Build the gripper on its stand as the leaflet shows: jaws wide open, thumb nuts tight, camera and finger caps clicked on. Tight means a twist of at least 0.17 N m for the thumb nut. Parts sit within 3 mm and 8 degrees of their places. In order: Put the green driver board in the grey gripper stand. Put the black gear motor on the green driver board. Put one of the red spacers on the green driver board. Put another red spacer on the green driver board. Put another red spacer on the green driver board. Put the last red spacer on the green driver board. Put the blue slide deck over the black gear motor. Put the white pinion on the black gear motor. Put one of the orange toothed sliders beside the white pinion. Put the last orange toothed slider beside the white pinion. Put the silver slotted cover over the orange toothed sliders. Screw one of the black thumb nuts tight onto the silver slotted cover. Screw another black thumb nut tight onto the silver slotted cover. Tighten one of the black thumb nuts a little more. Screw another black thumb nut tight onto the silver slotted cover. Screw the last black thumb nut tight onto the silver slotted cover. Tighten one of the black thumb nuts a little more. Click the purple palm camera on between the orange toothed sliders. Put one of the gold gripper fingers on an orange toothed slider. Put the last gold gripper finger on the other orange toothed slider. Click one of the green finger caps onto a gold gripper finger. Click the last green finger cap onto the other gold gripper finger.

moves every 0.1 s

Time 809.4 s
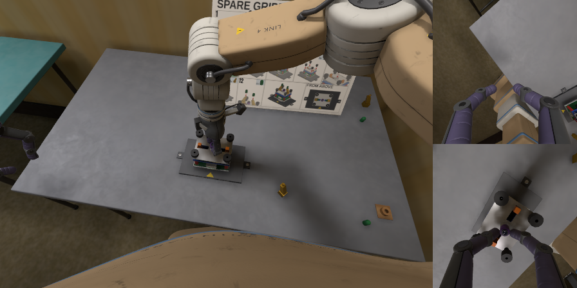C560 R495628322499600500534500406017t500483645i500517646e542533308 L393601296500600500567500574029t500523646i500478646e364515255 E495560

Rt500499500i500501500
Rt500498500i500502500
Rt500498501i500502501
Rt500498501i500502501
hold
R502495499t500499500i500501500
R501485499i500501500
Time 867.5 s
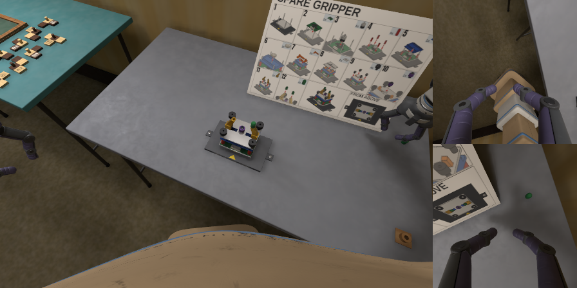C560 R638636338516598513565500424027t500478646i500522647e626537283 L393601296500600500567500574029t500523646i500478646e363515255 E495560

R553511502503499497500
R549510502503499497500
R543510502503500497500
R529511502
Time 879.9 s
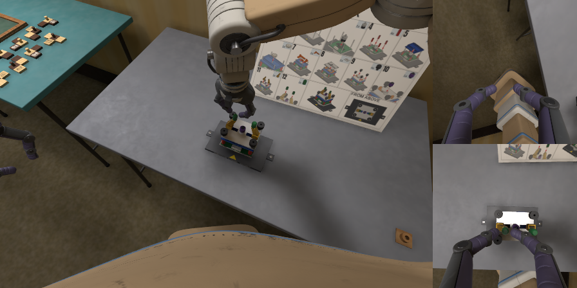C561 R511613340510597523590501457019t500482646i500518647e548519308 L393601296500600500567500574029t500523646i500478646e364515255 E495560

hold
Rt500505500i500495500
Rt500506500i500495500
Rt500506500i500495500
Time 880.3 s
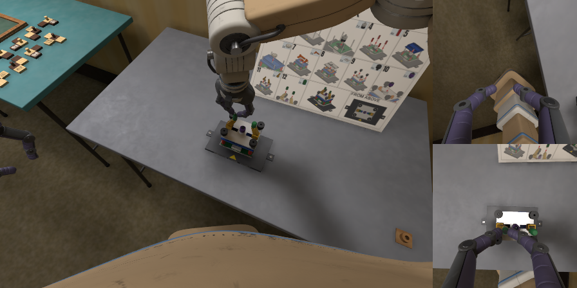C560 R511613340510597523590501457006t500489646i500511647e548519308 L393601296500600500567500574029t500523646i500478646e364515255 E495560

Rt500505500i500495500
Rt500505500i500494500
Rt500502499i500498499
R501499499t500505498i500492497
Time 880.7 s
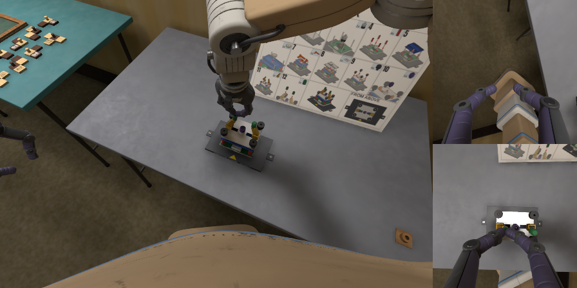C560 R511613340510597523590501457000t500493646i500507647e548519308 L393601296500600500567500574029t500523646i500478646e364515255 E495560

R501501499t500510495i500486493
R501503499t500510496i500486494
R501503499t500504499i500495498
R501503499t500506498i500491497
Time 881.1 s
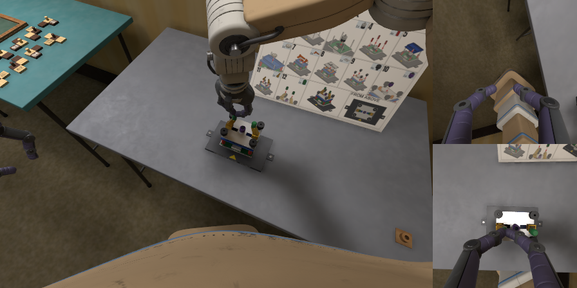C560 R511614340510597523590501457000t500495646i500507647e548519308 L393601296500600500567500574029t500523646i500478646e364515255 E495560

R501504499
R501505499
R501507499i500490496
R501507499
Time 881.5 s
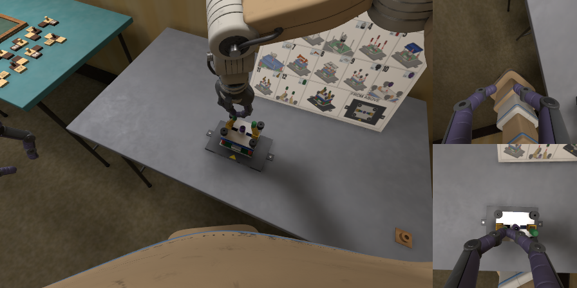C560 R511614340511597524590501457000t500495646i500508647e548520309 L393601296500600500567500574029t500523646i500478646e364515256 E495560

R501507499
R501508499
hold
R501506499
R501502499
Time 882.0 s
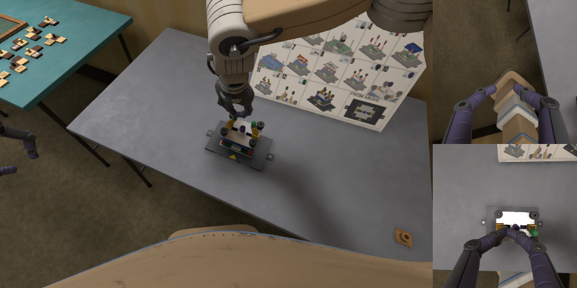C560 R511614341511597523590501457000t500496645i500509647e548520309 L393601297500600500567500574029t500523646i500478646e364515256 E495560

R501499498
R502497498t500504498
R502495497t500502498i500491496
Rt500495500i500501499
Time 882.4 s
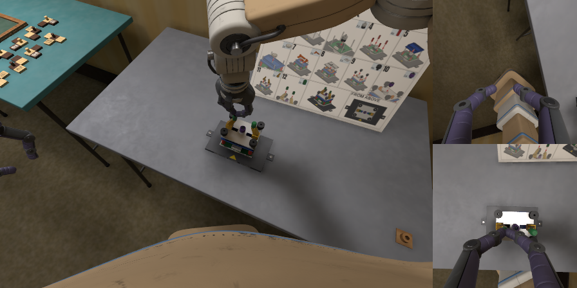C561 R511613340510597523590501457000t500494646i500507646e549519308 L393601296500600500567500574029t500523646i500478646e364515255 E495560

Rt500487500i500511500
Rt500485500i500514500
hold
Rt500495500
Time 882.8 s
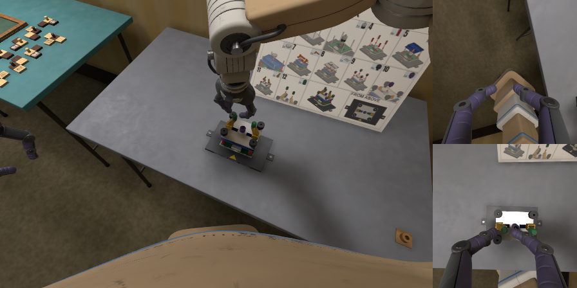C561 R511613340510597523590501457024t500479646i500519646e549519308 L393601296500600500567500574029t500523646i500478646e364515255 E495560

hold
hold
R501501499
R501505499
R502508499
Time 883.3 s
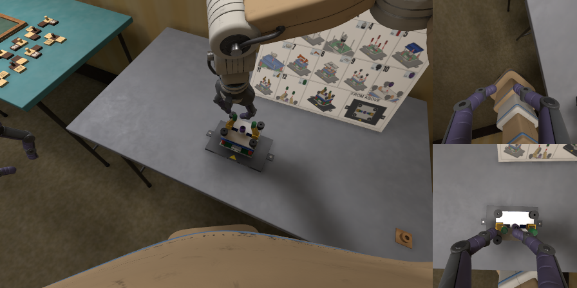C560 R511614340510597523590501457026t500478646i500521646e548520308 L393601296500600500567500574029t500523646i500478646e364515255 E495560

R502508499
R500506500
R497502500
R496500501
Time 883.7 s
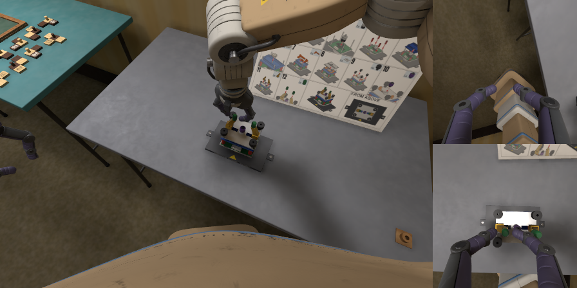C561 R511617340510597523590501457026t500478646i500521646e547522308 L393601296500600500567500574029t500523646i500478646e364515255 E495560

R495499501
R495499502
R496498502
R497498501
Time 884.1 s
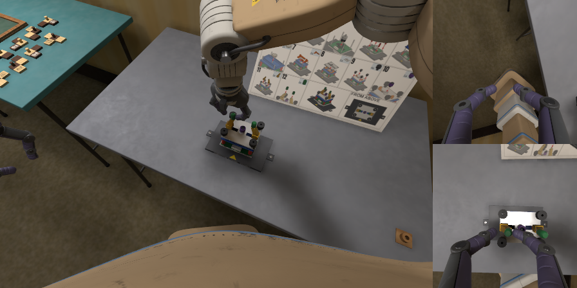C560 R508617341510597523590500457026t500478646i500521646e545523308 L393601296500600500567500574029t500523646i500478646e364515255 E495560

R498499500
R499499500
hold
R501499499
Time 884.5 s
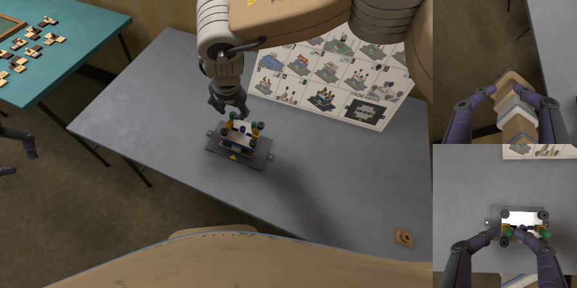C560 R507617342510597523590501457027t500478646i500522646e544523307 L393601296500600500567500574029t500523646i500478646e364515255 E495560

R503499498
R504499498
R504499498
R504499497
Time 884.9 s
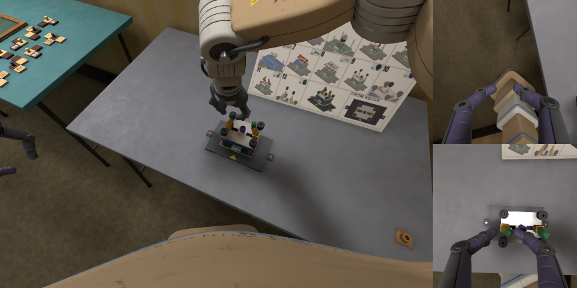C561 R508617341510597523590501457027t500478646i500522646e545523308 L393601296500600500567500574029t500523646i500478646e364515255 E495560

R504498497
R504498498
R503499498
R503499498
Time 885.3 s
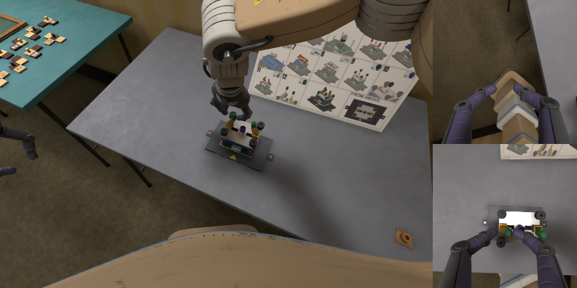C560 R509617341510597523590501457027t500478646i500521646e546522308 L393601296500600500567500574029t500523646i500478646e364515255 E495560

R504499497
hold
hold
hold
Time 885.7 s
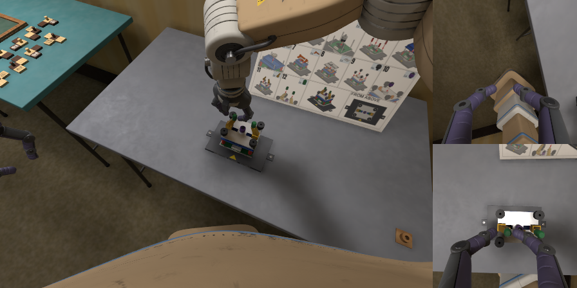C560 R510617340510597523590501457027t500478646i500521646e547522308 L393601296500600500567500574029t500523646i500478646e364515255 E495560

R502485499
R503474499498500501500
R505479499487500506500
R507493499477500510500
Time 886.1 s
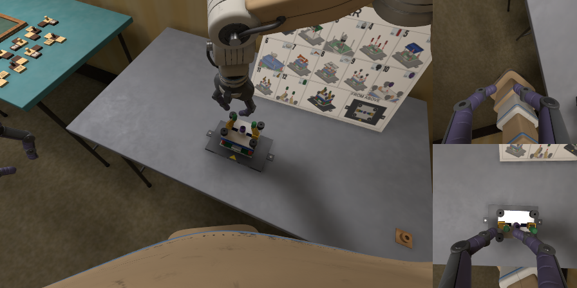C560 R511610340508598517590500457027t500478646i500521646e550518308 L393601296500600500567500574029t500523646i500478646e364515255 E495560

R506499501481500509500
hold
hold
hold
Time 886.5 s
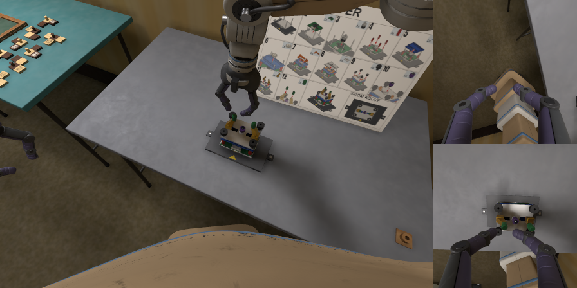C561 R511610340500600500590500457027t500478646i500521646e553520309 L393601296500600500567500574029t500523646i500478646e363515254 E495560

hold
hold
R502499499
hold
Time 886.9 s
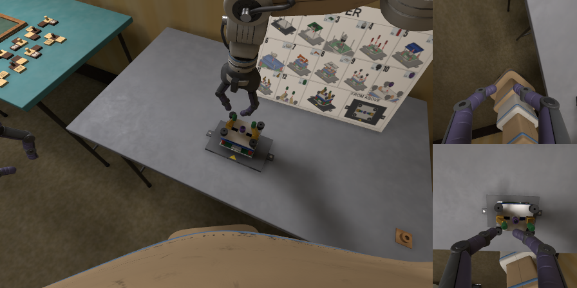C561 R512610340500600500590500457027t500478646i500521646e553520309 L393601296500600500567500574029t500523646i500478646e364515255 E495560

hold
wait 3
R501506498
R501514498500499500500
R501516498
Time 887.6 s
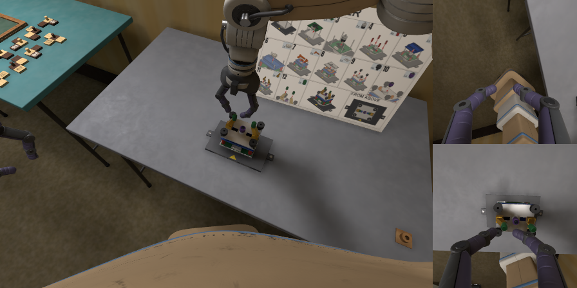C560 R511613340500600500590500457027t500478646i500521646e552522310 L393601296500600500567500574029t500523646i500478646e364515255 E495560

R501512499
R500505500
R497501501
R495499501
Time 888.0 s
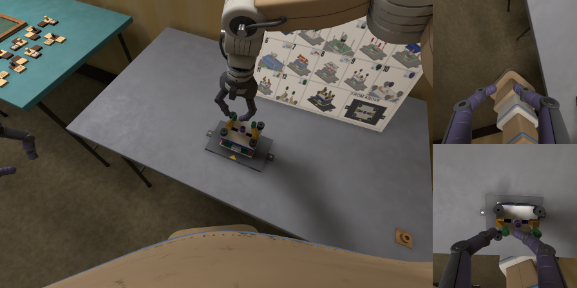C561 R511617340500600500591500458027t500478646i500521646e551524310 L393601296500600500567500574029t500523646i500478646e364515255 E495560

R495499501
R496499501
R496498501
R497498501
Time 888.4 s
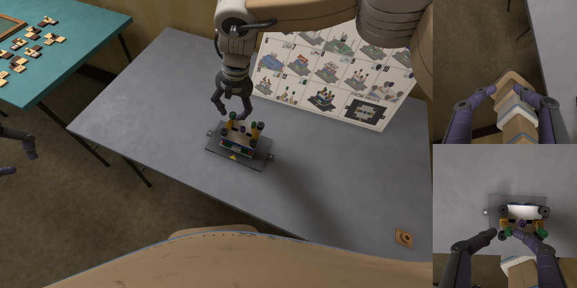C561 R508617341500600500591500458027t500478646i500521646e548525309 L393601296500600500567500574029t500523646i500478646e364515255 E495560

hold
R500499499
hold
hold
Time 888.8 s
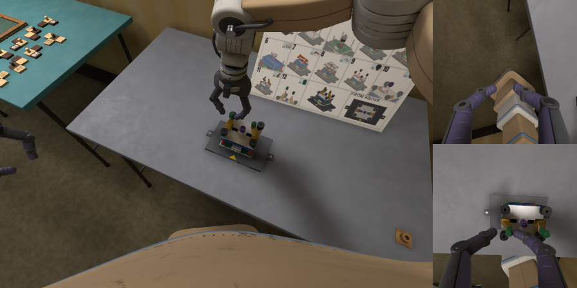C561 R508617342500600500591500458027t500478646i500522646e547525309 L393601296500600500567500574029t500523646i500478646e364515255 E495560

R503499498
R504499497
R505499497
R504499497
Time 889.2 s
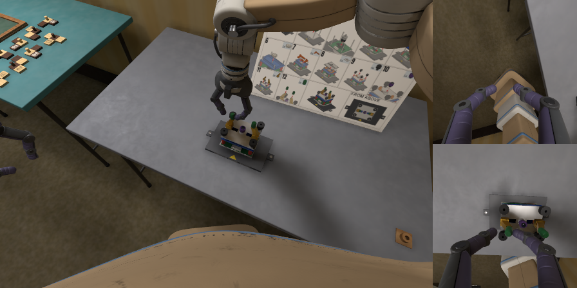C561 R508617341500600500591500458027t500478646i500521646e548525309 L393601296500600500567500574029t500523646i500478646e364515255 E495560

R504498498
R504498498
R504499497
R504499497
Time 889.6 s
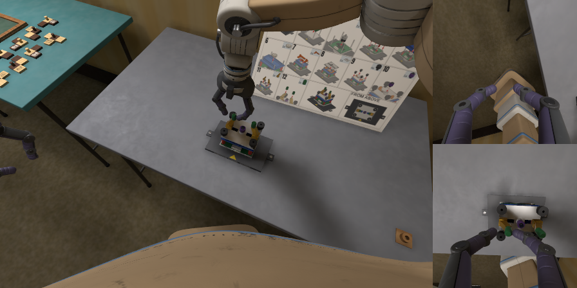C561 R509617341500600500591500458027t500478646i500521646e550525309 L393601296500600500567500574029t500523646i500478646e364515255 E495560

hold
R503498498
R502499498
hold
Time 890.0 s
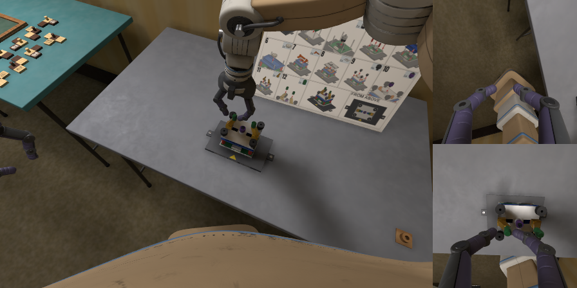C561 R510617341500600500591500458027t500478646i500521646e550524310 L393601296500600500567500574029t500523646i500478646e364515255 E495560

hold
hold
R503485498500501500500
R508473496500502500500t500493500i500507500
R525474490500503500500t500481500i500518500
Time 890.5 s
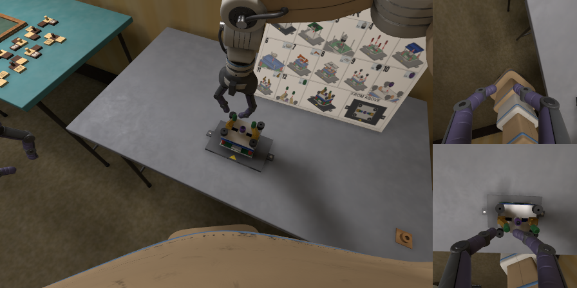C561 R511612340500600500590500456029t500477646i500522646e552521309 L393601296500600500567500574029t500523646i500478646e364515255 E495560

R542483484499505500500t500480500i500521500
R553490480499506500500i500515500
R555493479499506500500e554491497
R555494479499506500500e554491492
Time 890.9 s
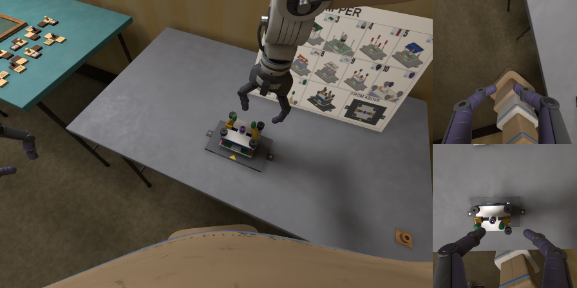C561 R530607333500600501587501450068t500457646i500542647e574516310 L393601296500600500568500574029t500523646i500478646e363515255 E495560

R555494479499507500500
R555494479499507499500
R556494479499506499500
R556495479499506499500
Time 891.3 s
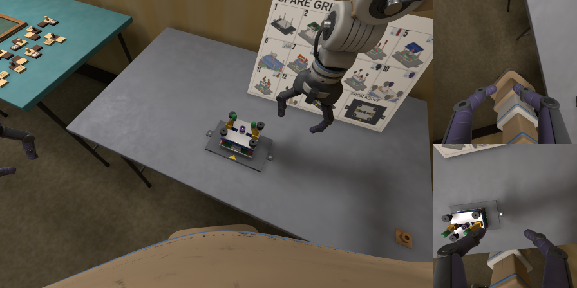C560 R552604325500600501582501442069t500457646i500543647e596513303 L393601296500600500567500574029t500523646i500478646e363515255 E495560

R555494479499506500500
R555494479499506500500
R554494479499506500500
R550495481499506499500e535503467
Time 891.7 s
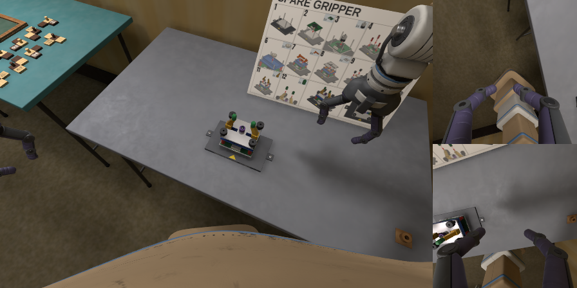C560 R574602317499600500576501435069t500457646i500543647e617515290 L393600296500600500567500574029t500523646i500478646e363515255 E495560

R546495483500506499500e528498467
R534495487500504499500e519499475
R523496490499503499500e512502484
R512498494e506502493
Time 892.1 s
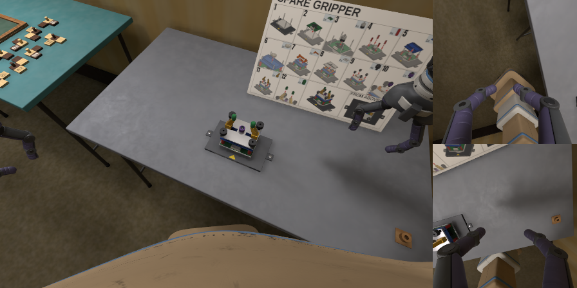C560 R589601312499600500572500431069t500457646i500543647e627516278 L393601296500600500567500574029t500523646i500478646e363515255 E495560

hold
hold
hold
hold
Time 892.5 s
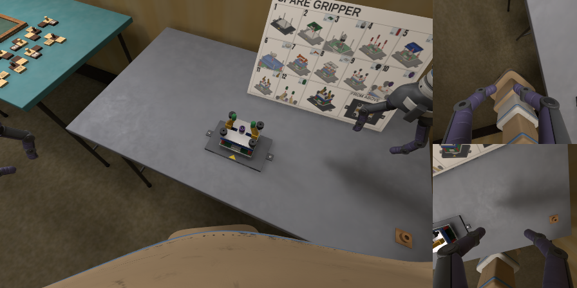C560 R590601311500600500572500430069t500457646i500543647e627516277 L393600296500600500567500574029t500523646i500478646e363515255 E495560

hold
hold
R499499499
hold
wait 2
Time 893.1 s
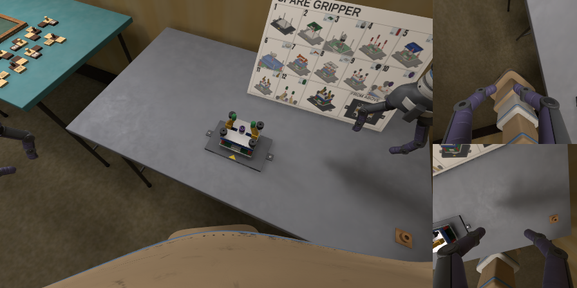C560 R590601311500600499572499430069t500457646i500543647e627516278 L393600296500600500567500574029t500523646i500478646e363515255 E495560

hold
hold
hold
hold
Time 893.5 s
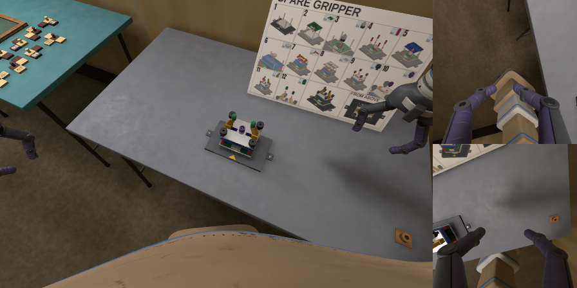C560 R590601311500600499572499430069t500457646i500543647e627516278 L393600296500600500567500574029t500523646i500478646e363515255 E495560

hold
hold
hold
hold
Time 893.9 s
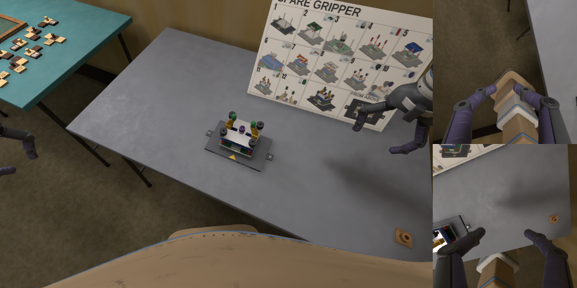C560 R590601311500600499572500430069t500457646i500543647e627516278 L393600296500600500567500574029t500523646i500478646e363515255 E495560

done
